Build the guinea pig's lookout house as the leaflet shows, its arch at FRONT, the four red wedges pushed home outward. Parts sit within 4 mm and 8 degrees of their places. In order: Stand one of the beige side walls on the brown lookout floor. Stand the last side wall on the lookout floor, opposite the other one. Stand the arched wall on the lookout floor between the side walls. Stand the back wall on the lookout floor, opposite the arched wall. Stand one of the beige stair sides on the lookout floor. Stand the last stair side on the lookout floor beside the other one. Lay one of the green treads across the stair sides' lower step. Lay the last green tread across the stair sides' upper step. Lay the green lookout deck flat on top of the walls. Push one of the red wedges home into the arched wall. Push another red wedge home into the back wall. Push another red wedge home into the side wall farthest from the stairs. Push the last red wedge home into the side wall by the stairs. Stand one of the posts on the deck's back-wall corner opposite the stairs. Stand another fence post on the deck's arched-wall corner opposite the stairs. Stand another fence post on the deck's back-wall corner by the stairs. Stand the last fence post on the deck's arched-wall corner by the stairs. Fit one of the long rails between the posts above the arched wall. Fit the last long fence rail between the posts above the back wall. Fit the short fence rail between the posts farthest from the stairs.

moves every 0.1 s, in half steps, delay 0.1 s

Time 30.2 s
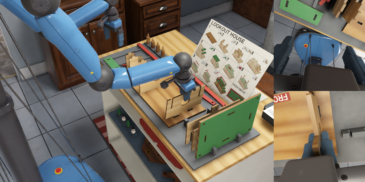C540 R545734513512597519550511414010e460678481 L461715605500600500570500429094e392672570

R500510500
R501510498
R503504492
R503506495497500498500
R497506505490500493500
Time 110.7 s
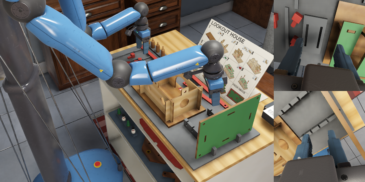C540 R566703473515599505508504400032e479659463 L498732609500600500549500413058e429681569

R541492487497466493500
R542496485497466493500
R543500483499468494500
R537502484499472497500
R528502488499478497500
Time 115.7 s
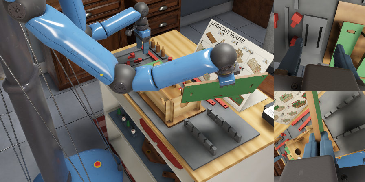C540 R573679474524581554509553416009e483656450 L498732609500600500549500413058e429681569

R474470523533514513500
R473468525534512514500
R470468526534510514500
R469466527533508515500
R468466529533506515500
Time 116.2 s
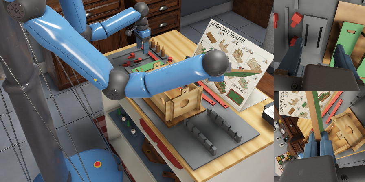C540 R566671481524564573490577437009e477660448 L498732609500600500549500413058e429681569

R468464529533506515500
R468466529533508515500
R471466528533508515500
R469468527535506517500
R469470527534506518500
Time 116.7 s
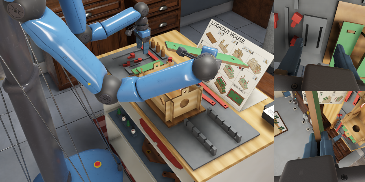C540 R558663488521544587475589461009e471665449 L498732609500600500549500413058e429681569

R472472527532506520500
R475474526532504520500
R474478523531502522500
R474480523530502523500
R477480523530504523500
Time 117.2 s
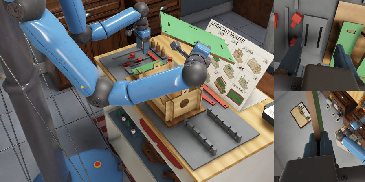C540 R549655496519518596454588493009e463670451 L498732609500600500549500413058e429681569

R477482523530502523500
R478484521529502522500
R478486521527502524500
R479488520529500525500
R481490521529498525500
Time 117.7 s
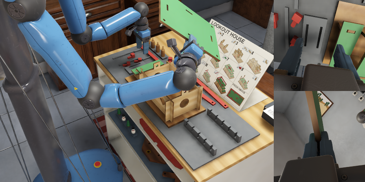C540 R544651502521496598434574517009e455674453 L498732609500600500549500413058e429681569

R482492519528498526500
R482492519528498526500
R483494518528498526500
R483494518526498525500
R483494518525498527500
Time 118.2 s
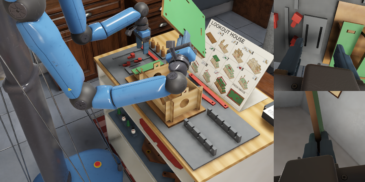C540 R539649508523477595418548532009e447677456 L498732609500600500549500413058e429681569

R483498518525496527500
R484500516526496525500
R486500517525498527500
R484502516524496529500
R484506516524496529500
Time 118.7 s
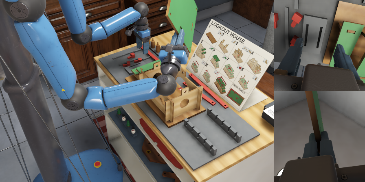C540 R535649513529462588408516537009e438679458 L498732609500600500549500413058e429681569

R484508516524498529500
R484510516524498529500
R484512513522498528500
R484516513521498529500
R483520515521496529500
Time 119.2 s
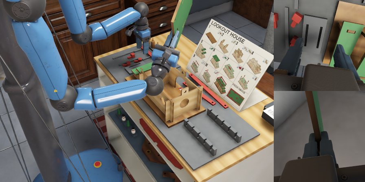C540 R531652517539454580408484535009e428681458 L498732609500600500549500413058e429681569

R483524515520496528500
R484528513518498530500
R484532513517498531500
R482538512516498530500
R480544511515498532500
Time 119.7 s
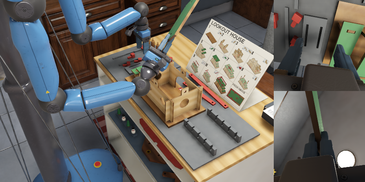C540 R527660521553455571419447527009e419681457 L498732609500600500549500413058e429681569

R480550511513496533500
R480552511512496532500
R482552509511498530500
R487532505508498517500
hold
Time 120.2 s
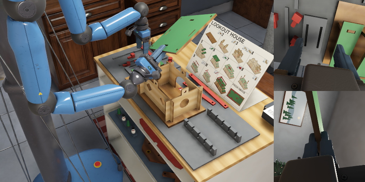C540 R522675524566466568441421518009e411680453 L498732609500600500549500413058e429681569

hold
hold
R492522504506500512500
R484548509511500527500
R478560511511498534500
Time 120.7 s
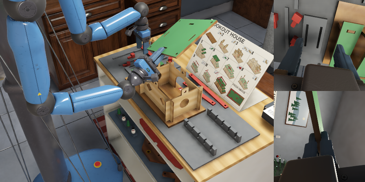C540 R521678524567469567447417515009e410680452 L498732609500600500549500413058e429681569

R478556511512496532500
R479556510512496532500
R479558510512498532500
R478558511512498532500
R479556510512496532500
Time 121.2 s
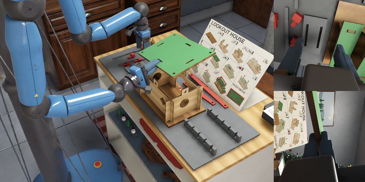C540 R515696527574488566479402506009e406679448 L498732609500600500549500413058e429681569

R483546508509498523500
R491534503506500512500
R496518502
hold
hold
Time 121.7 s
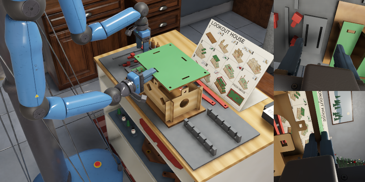C540 R511708529575498567499400499009e406679447 L498732609500600500549500413058e429681569

hold
R499496497501500498500
R499498497 L498500499
R500506500e500512500 L498510499e500512500
R500522500e500526500 L500526500e500526500
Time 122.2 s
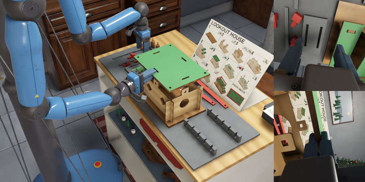C540 R511708529575499567499400499009e406679447 L498732609500600500549500413058e429681569

R500532500e498536499 L500534500e502536501
R501530498e498536499 L500532500e500536500
R500520500e498526499 L500522500e500526500
hold
hold
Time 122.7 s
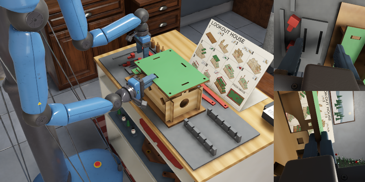C540 R511716529575499567499400499009e406688447 L498740609500600500549500413058e429689569

hold
hold
R501498498
R501500498
R501502498
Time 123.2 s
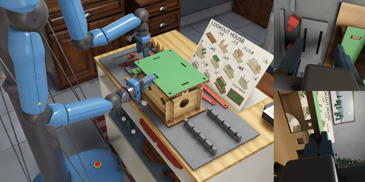C540 R511716529575499567499400499009e406688447 L498740609500600500549500413058e429689569

R501506498
R501508498
R500506500
hold
R498498499
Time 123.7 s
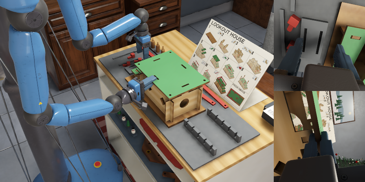C540 R511718529575499567499400499009e407688448 L498740609500600500549500413058e429689569

hold
hold
R501508498
R499518497
R499512497
hold
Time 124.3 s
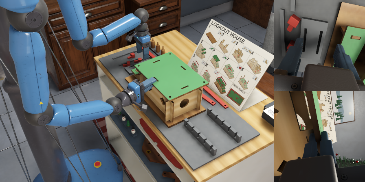C540 R511721529575498567499400499009e408688448 L498740609500600500549500413058e429689569

hold
hold
R500508500501500498500
R500518500500500500500
R500520500
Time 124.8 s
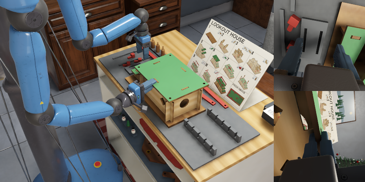C540 R511722529575499567499400499009e408688449 L498740609500600500549500413058e429689569

R500520500
R500516500
R500508500
R500502500
hold
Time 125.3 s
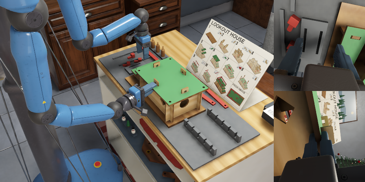C540 R511728529575500567500400500009e410688450 L498740609500600500549500413058e429689569

hold
R500500500500500500511
hold
hold
hold
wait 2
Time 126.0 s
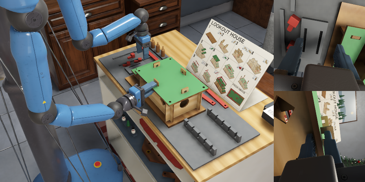C540 R511728529575500567500400500020e411688450 L498740609500600500549500413058e429689569

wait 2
R486500488 L487508505498508503491
R474500477 L470518511497518508482
R469500471492498497500 L457526517498526511500
R470498470486496493500 L450530519496532512500
R480500476480494486500 L446532521497534515500
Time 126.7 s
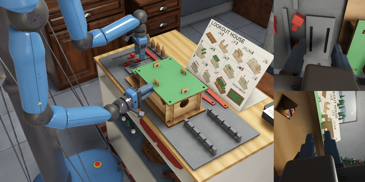C540 R507728525574501567499400502020e406687447 L492744611495600499538501408041e428689569

R493502485474492482500 L446532521497534515500
R500502490469492481500 L456526518496528512500
R500502490468492483500 L468520515499522509500
R499504487471492482500 L483510508499512504500
R499504487471492482500
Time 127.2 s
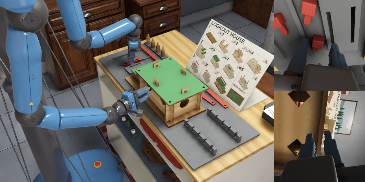C540 R504728521570506571484404524020e400686447 L480751616484599498512500401040e426689568

R498502489469492481500
R498502489469492481500
R499502487469492481500
R501502488469492481500
R501502488469492481500 L500500500
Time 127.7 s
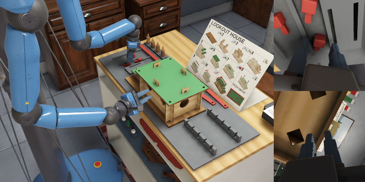C540 R504729517566516573463422551020e397686448 L479752617483598499509500400040e426689568

R499502487469490481500
R497504486468490483500
R499502487469492481500
R501502488471492482500
R501502488471492482500
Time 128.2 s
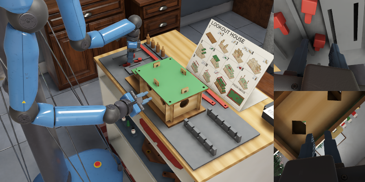C540 R504730514564526573448445566020e395685449 L479752617483598499509500400040e426689568

R499502487469492481500
R500502486469492481500
R500504486469492481500
R499502487469492481500
R499502487469492481500
